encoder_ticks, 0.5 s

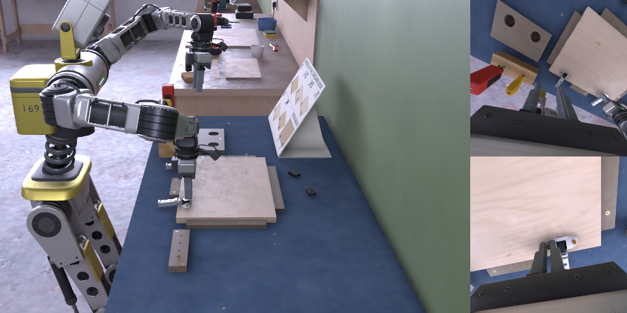R joints 93 34 -115 116 -98 69 -96, 359 -113 889, 0 0 -100, -2 -100 0, 8. L joints 123 53 -107 108 117 -95 69, 385 225 1116, -9 -3 -100, 27 -96 0, 31. Torso joints 445. Base. Camera 419 -1593 1647, 5 92 -40, 100 -5 1
3111,2439,745,3371,934,2829,958,8,3446,2650,831,3279,3375,962,2835,31,445,0,0,2048

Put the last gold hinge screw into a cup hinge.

3111,2440,745,3372,933,2829,959,23,3442,2717,860,3311,3351,938,2647,41,445,0,0,2048
